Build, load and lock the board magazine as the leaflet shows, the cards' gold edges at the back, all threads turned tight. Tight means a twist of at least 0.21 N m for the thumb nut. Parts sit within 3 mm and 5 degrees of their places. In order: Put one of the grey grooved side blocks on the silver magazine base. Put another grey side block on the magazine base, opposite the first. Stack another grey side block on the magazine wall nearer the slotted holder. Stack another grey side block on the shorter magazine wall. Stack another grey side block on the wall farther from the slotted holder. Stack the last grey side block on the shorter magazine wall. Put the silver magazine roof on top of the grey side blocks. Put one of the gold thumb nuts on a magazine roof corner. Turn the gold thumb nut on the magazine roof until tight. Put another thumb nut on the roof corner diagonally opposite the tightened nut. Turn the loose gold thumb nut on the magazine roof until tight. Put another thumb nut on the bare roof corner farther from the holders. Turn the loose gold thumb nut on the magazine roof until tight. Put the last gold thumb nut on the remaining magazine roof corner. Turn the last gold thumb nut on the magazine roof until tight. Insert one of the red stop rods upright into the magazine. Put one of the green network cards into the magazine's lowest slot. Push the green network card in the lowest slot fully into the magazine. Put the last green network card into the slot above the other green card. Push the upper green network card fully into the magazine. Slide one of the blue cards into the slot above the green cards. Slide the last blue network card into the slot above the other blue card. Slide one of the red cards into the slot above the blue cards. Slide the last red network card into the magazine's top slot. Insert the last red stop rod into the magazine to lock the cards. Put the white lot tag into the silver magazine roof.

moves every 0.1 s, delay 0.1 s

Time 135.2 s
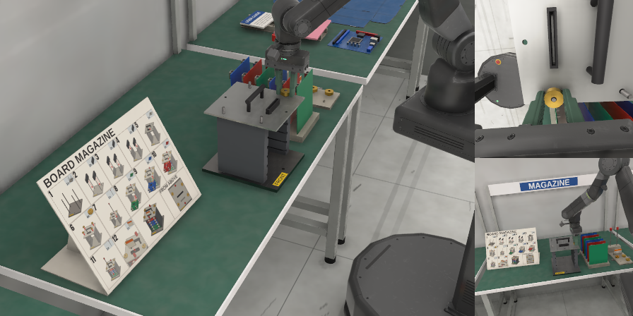C533 R534725669500600500413500549027e602603672

hold
hold
R500498500500500501510
R500498500500496501500
R500498500500476501500
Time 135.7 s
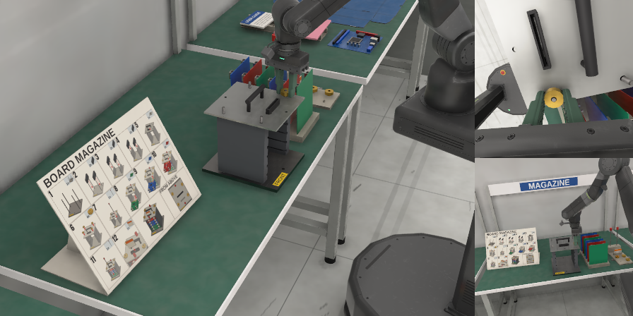C533 R534725669500600500419500558027e602603672

R501499501500454500500
R502500501500445500500
R501500501500444500500
R501499500500444500500
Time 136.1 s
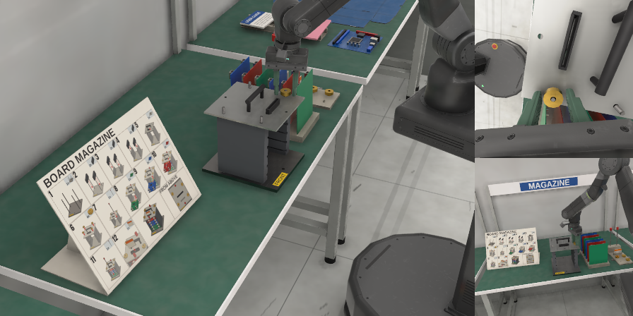C533 R534724669500600500400500504037e602603672

R501499500500445500500
R501499500500445500500
R501499501500444500500
R501500501500444500500
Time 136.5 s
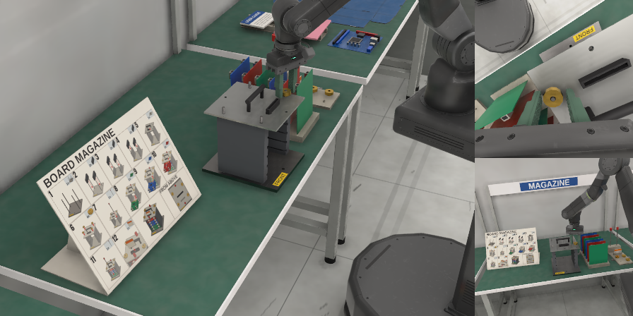C533 R534724669500600500431500428037e602603672

R501500501500444500500
R501499500500444500500
R501499500500444500500
R501499500500444500500
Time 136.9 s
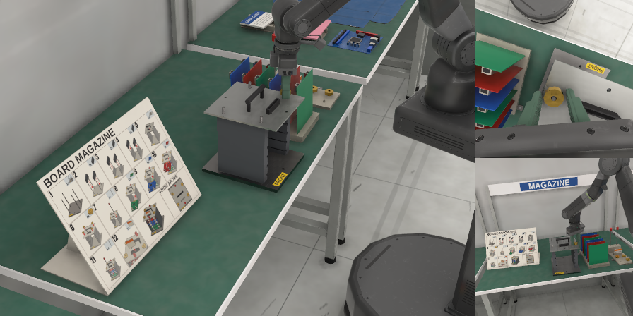C533 R534724669500600500509500400037e602603672

R501499501500444500500
R501499501500444500500
R501500500500444500500
R501500500500444500500
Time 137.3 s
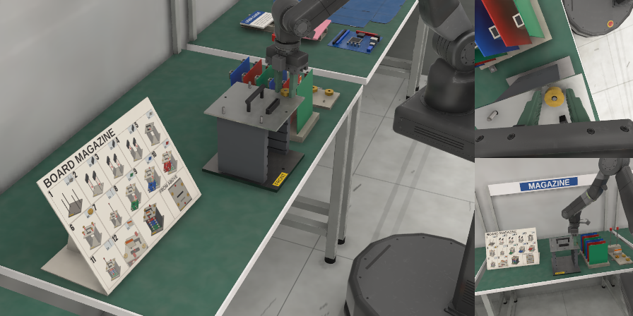C533 R534724669500600500581500442037e602603672

R501499500500444501500
R501499501500444501500
R502499501500444500500
R502500501500444500500
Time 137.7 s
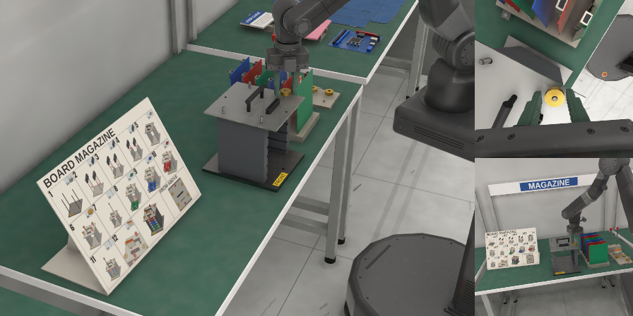C533 R534724669500600500597500524037e602603672

R501500500500448500486
R501499500500468500500
R501499500500494500500
R501499501500524500500
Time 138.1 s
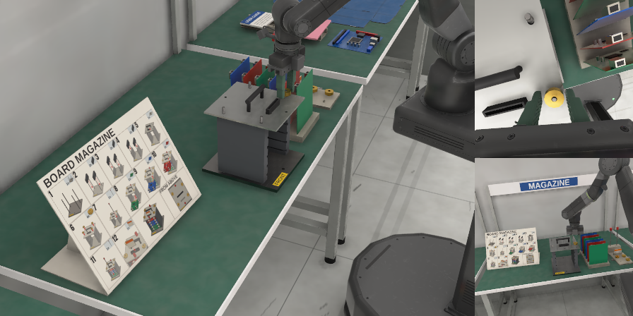C533 R534724669500600500559500581037e602603672

R501499501500547500500
R500499500500557501500
R500499500500559501500
R500499500500559500495
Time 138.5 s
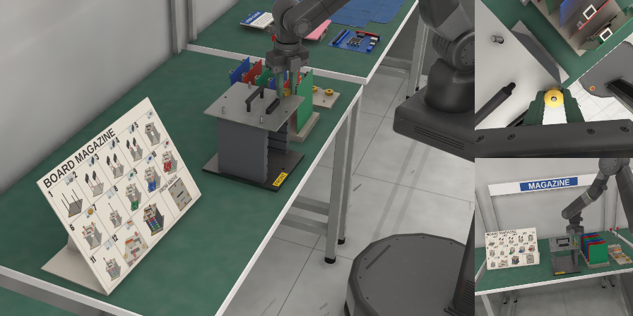C533 R534724669500600500594500535027e602603672

R500499500500558500500
R500499500500558500500
R500499500500559500500
R500499500500559500500
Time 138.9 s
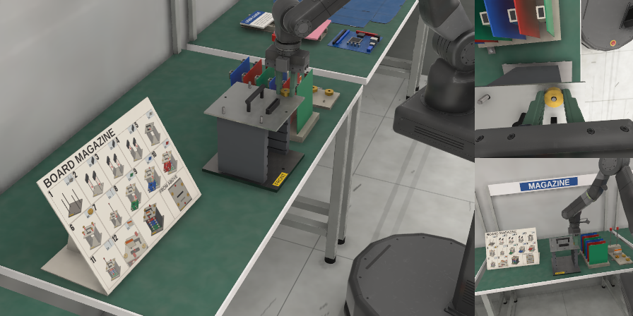C533 R534724669500600500586500449027e602603672

R500499500500559501500
R501499500500559501500
R501499500500559501500
R501499500500559500500
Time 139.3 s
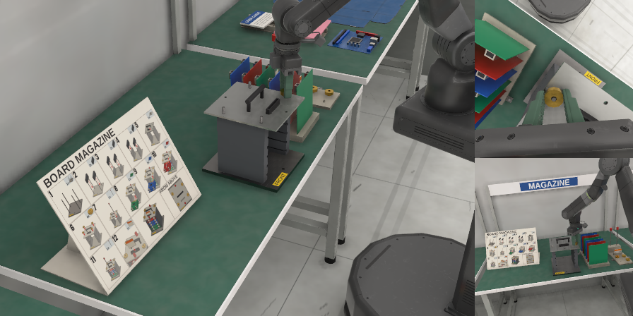C533 R534724669500600500513500401027e602603672

R501499500500559500500
R500499500500558500500
R500499500500558501500
R500499500500559501500
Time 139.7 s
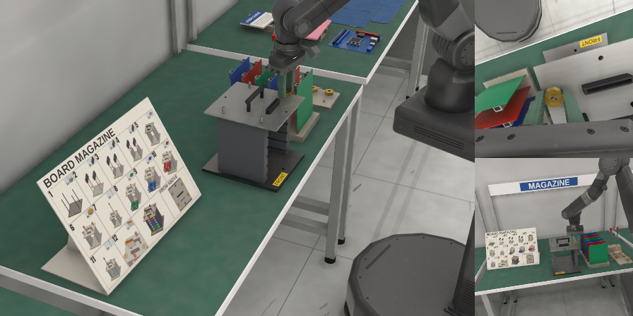C533 R534725669500600500431500428027e602603672

R500499500500559501500
R500498500500559501500
R500498500500559501500
R500498500500559501500
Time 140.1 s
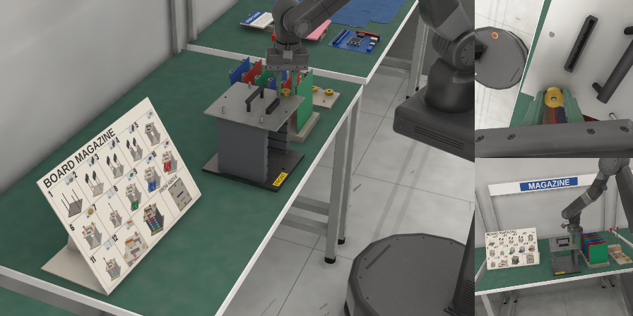C533 R534725669500600500400500510027e602603672

R500498500500555501500
R500498500500534501500
hold
hold
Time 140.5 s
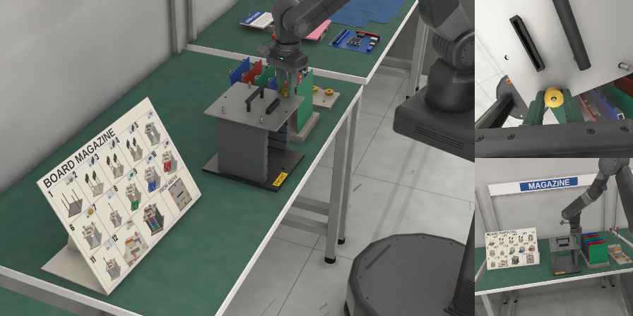C533 R534725669501600500433500574027e602603672

R500498500500500501500
hold
R500498500500500501510
R500498500500499501500
R500498500500495501500
R500498500500476501500
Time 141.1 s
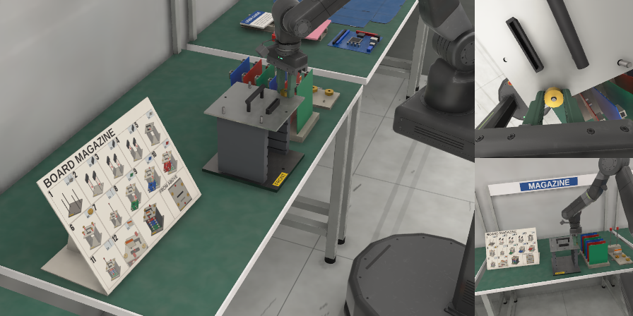C533 R534725669500600500434500575031e602603672

R501499500500455500500
R502500501500445500500
R501500501500444500500
R501499501500444500500
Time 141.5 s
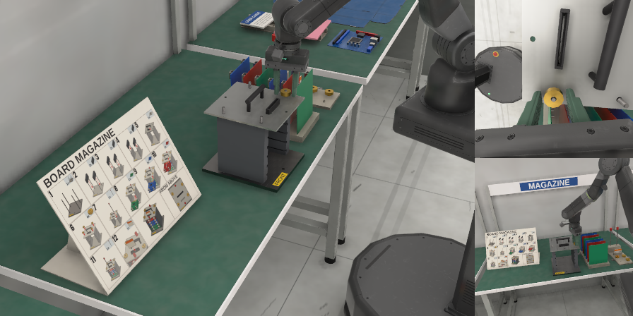C533 R534724669500600500401500517037e602603672

R501499500500444500500
R501499500500444500500
R501499500500444500500
R501500501500444500500
